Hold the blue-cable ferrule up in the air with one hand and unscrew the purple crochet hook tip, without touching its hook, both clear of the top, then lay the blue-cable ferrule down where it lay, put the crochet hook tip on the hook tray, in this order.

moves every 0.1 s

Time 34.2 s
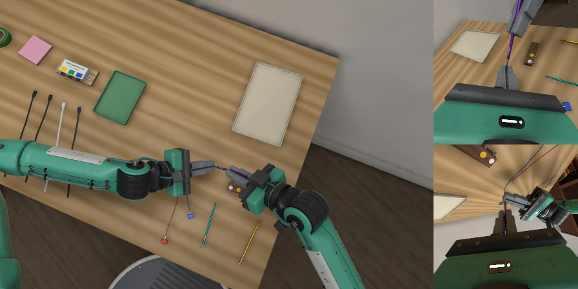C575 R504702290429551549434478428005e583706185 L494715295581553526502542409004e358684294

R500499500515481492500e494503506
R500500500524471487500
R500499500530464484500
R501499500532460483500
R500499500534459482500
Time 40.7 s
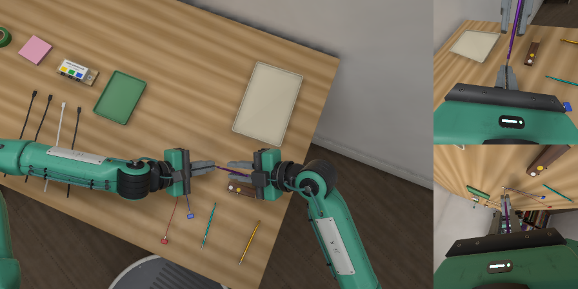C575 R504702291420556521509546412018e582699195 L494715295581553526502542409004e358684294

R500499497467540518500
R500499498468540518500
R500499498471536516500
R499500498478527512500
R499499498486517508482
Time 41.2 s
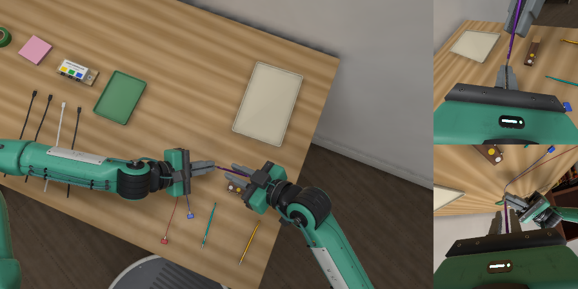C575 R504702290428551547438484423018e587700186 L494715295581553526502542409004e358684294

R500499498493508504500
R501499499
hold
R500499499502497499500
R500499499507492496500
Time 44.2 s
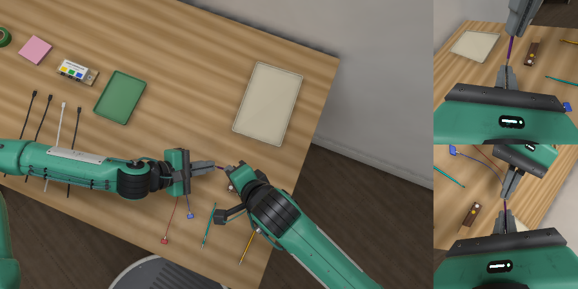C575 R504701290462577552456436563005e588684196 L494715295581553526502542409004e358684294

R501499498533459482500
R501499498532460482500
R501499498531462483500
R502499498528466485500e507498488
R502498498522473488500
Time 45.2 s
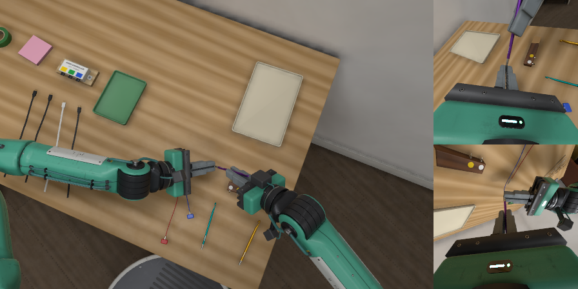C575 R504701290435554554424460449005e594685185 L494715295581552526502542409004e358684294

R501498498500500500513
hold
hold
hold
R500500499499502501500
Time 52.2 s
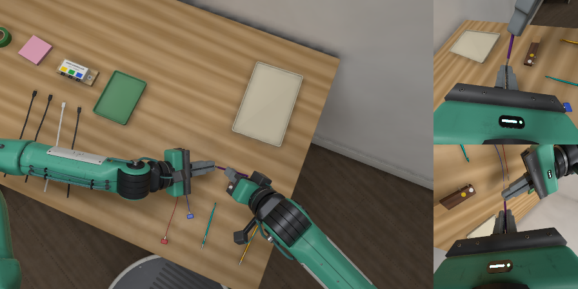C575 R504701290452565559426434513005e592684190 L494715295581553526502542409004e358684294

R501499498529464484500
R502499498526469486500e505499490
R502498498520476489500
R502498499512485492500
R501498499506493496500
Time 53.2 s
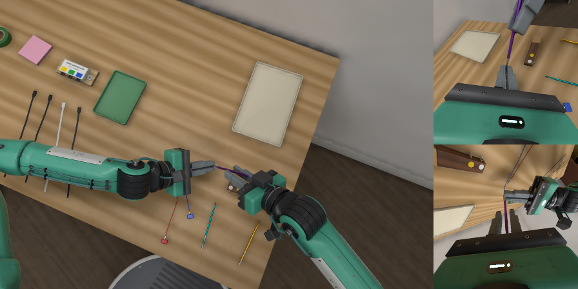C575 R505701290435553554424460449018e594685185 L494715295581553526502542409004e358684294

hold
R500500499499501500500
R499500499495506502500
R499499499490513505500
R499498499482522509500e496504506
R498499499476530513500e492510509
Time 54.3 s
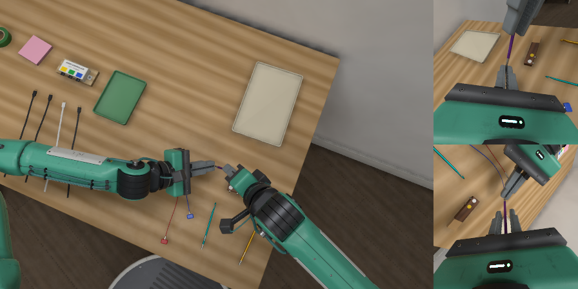C575 R504701290461575553449434555018e588684196 L494715295581553526502542409004e358684294

R499499499467542518500
R500498500467541518500e486489523
R500498500466541518500
R501498500467541518500
R500499500467542518500
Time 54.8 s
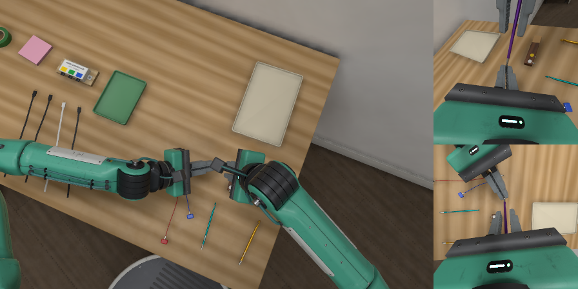C575 R504701290465589531518474595018e581680207 L494715295581553526502542409004e358684294

R501500500467542518500
R501499499467541518500
R501500499467541518500
R501499499467541518500
R501500499466541518500
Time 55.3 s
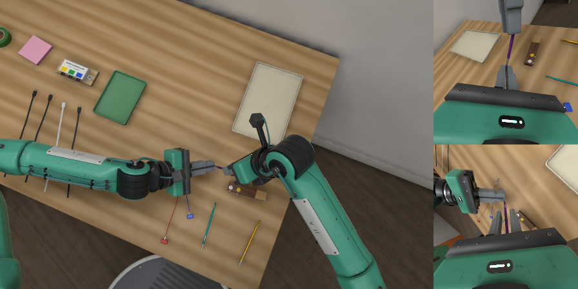C575 R504701291450586508576540551018e576684210 L494715295581553526502542409004e358684294

R501500499467541517500
R501500499467541517500
R501500498467541518500
R501500498467541518500
R501500498467541518500
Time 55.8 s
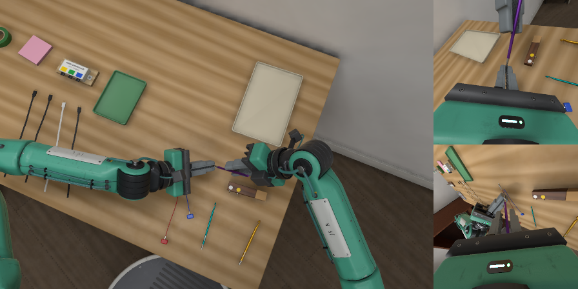C575 R504701291426567507555567450018e578692204 L494715295581553526502542409004e358684294

R500500498467541518500
R500500498467541518500
R500500497467541518500
R500500497467541518500e511509476
R500499497468540517500
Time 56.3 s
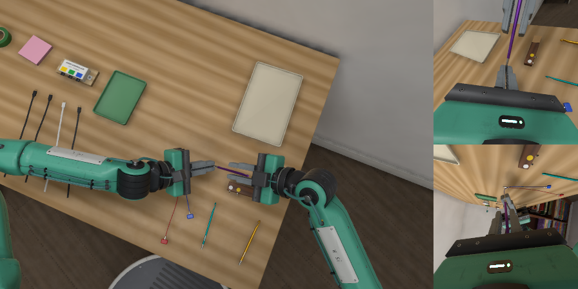C575 R505702290420552531479525405018e585698191 L494715295581553526502542409004e358684294

R500499498468539517500
R500498498473533515500
R499498498481524511500
R500499498488515507500
hold
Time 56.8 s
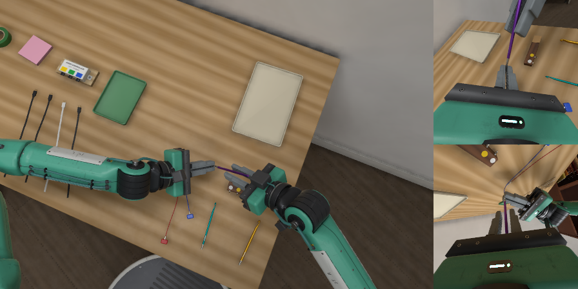C575 R504701290429551549434478428018e589696185 L494715295581553526502542409004e358684294

R500500499498502501482
hold
hold
hold
R500499499503496498500
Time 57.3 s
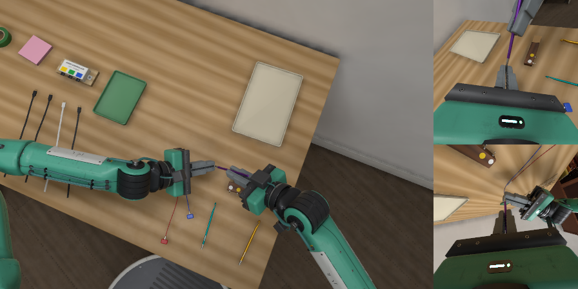C575 R504702290430551549433476430005e589696185 L494715295581553526502542409004e358684294

R500499499508490496500
R500499499516481492500
R500499500524471487500
R500499500529464484500
R500499500532461483500
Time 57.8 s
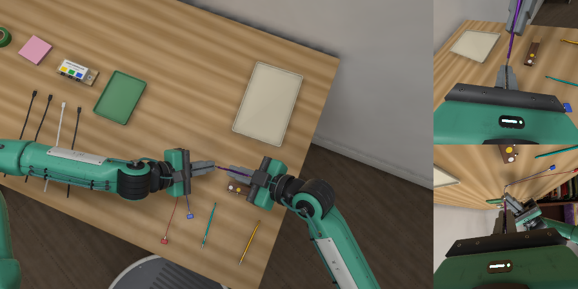C575 R505702290421551535466513407005e586698189 L494715295581553527502542409004e358684294

R500499500534460482500
R500499500534459482500e484495527
R500498500534459482500
R500498500534459482500
R500498500534459482500
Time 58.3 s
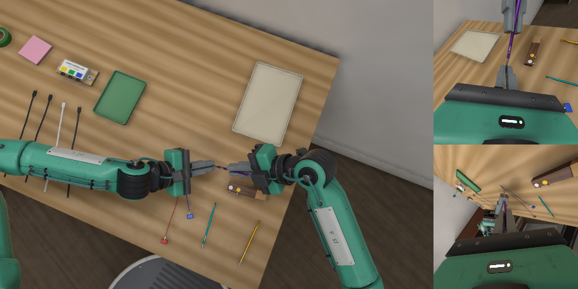C575 R504701291423563510544563436005e579694202 L494715295581553526503542409004e358684294

R500498500534459482500
R500498499533459483500
R500498499534459482500
R500498499533460483500
R500498499533459483500
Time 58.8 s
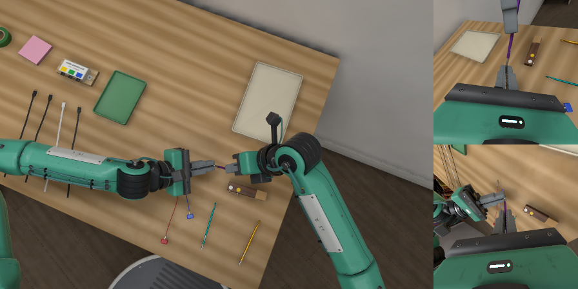C575 R504701291443582504580554526005e576685210 L494715295581552526502542409004e358684294

R500498498534459482500
R500498498534459482500
R500499498533459483500
R500499498533459482500
R500499498533459482500
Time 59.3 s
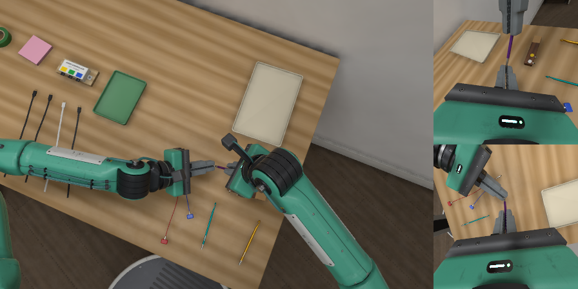C575 R504701291462590521547500589005e579680208 L494715295581553526502542409004e358684294

R500499498534459482500
R500499498533459483500
R501499497533459482500
R501500498534459482500
R501500498533459482500
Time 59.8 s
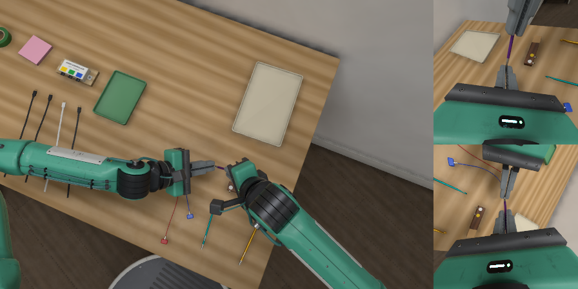C575 R504701290463578550462438569005e587682198 L494715295581553526502542409004e358684294

R501499498533459482500
R501499498533459482500
R501499498532460483500
R501499498530463484500
R501499498528466485500e506499489
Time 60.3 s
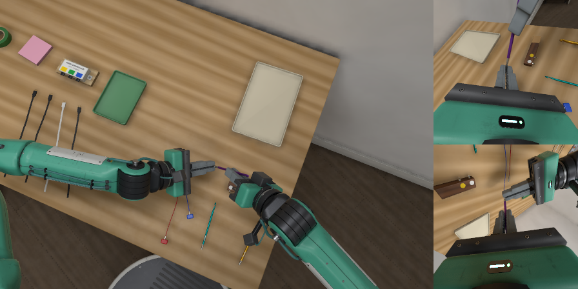C575 R504701290444559558421442483005e593684187 L494715295581553526502542409004e358684294

R502499498522474488500
R502498499515482492500
R501498499507491495500
hold
hold
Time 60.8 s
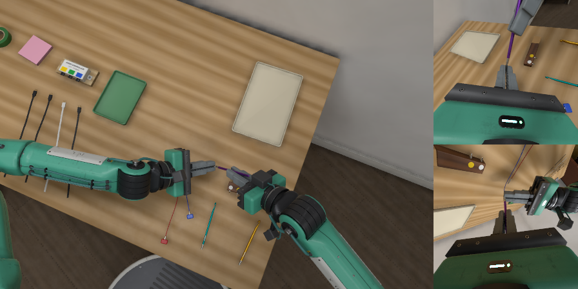C575 R505701290436554554424460449005e594684185 L494715295581552526502542409004e358684294

hold
R501499498501500500513
hold
R501499498500500500500
hold
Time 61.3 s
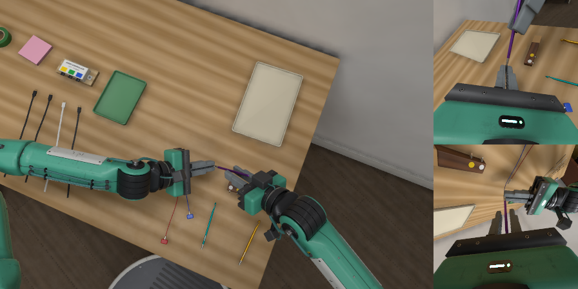C575 R505701289436554554424460449018e594685185 L494715295581553526502542409004e358684294

R500499499499501501500
R499499499496506503500
R499499499491514506500
R499499499484523510500e498502503
R499499498479530513500
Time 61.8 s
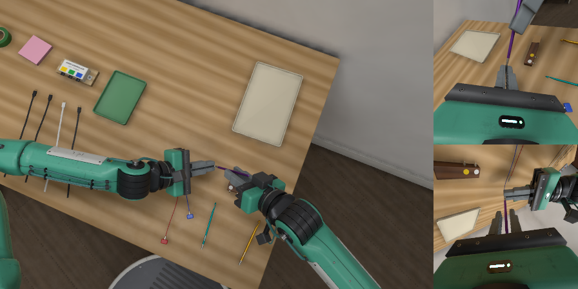C575 R505701290442556559420448470018e594684185 L494715295581553526502542409004e358684294

R499498499476535515500
R500497500475538515500
R499498499474539514500
R500498499474539514500
R500498499474539514500
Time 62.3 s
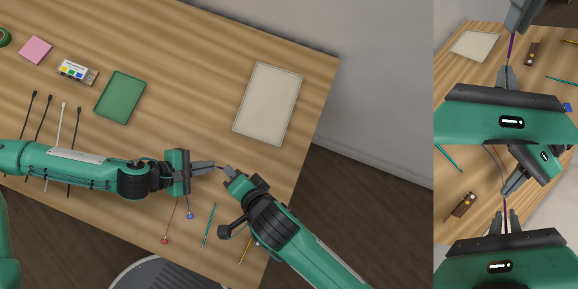C575 R504700290466572561443433548018e589684195 L494715295581553526502542409004e358684294

R501498499473538513500
R501497499472538512500
R501497499472538512500
R501498499472538511500
R501498499471536511500
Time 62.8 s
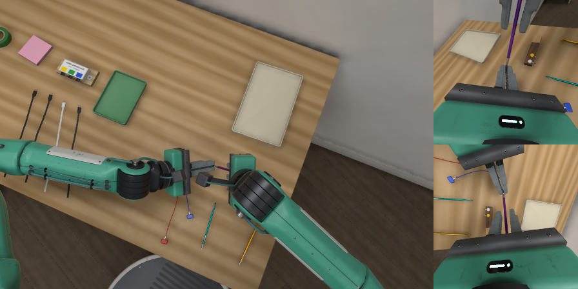C575 R505700290481590539502461592018e578680209 L494715295581553526502542409004e358684294

R501498499471536511500
R502497499470536512500
R502498498470535512500e488489514
R502498498470534512500e492486511
R502498498469534512500e496482508
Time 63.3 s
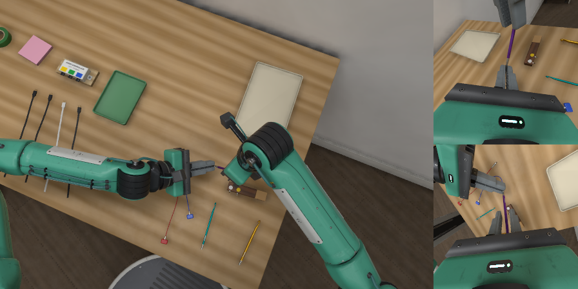C575 R506699290471596496567523571018e570675218 L494715295581553526502542409004e358684294

R501499498468534513500
R502498499469533513500
R501499498471531513500
R501499498478524511500
R501499498485516508500
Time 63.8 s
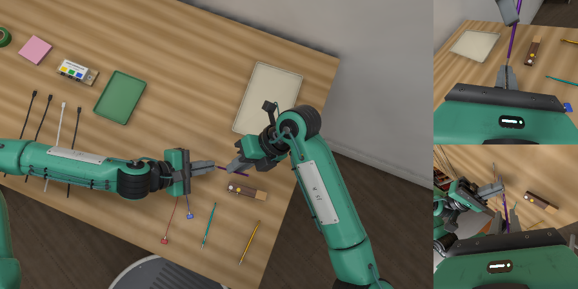C575 R506699290441576473578562504018e569678218 L494715295581553526502542409004e358684294

R501499499492508504500
R500499499498503501482
hold
hold
hold
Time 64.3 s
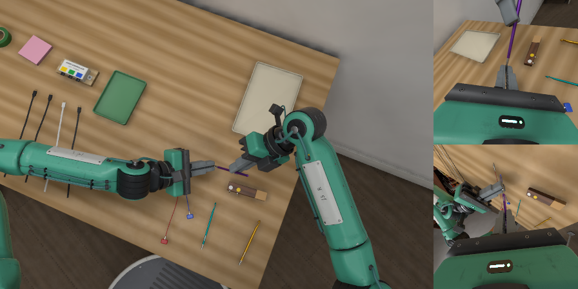C575 R506699290436572472576565494005e569680218 L494715295581553526502542409004e358684294

R501499499501499500500
R500499499504495498500
R500499498508490495500
R500498498514482492500
R500499498520476489500e500476506
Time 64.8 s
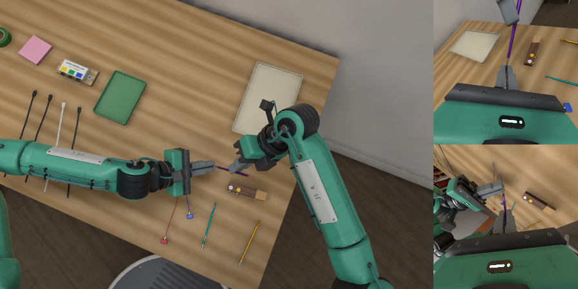C575 R506699290448581473580557519005e568677219 L494715295581553526502542409004e358684294

R500499498522472488500e503470504
R501499498523471488500
R501499498523471488500
R501498499523472487500
R501499498523471487500
